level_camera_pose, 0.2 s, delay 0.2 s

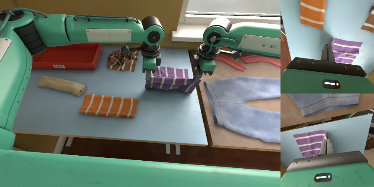R 247 448 404, 0 100 -5, -7 -5 -100, 2. L 34 449 415, -1 100 -5, 7 5 100, 2. Base. Head 4 54. Camera 573, 0 81 58, 100 0 0
R562612351500600495493495400002 L508612354499600495507505600002 B500500500 E500500

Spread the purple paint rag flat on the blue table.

R561622341499600490493490401003 L508622344499599490507510599003
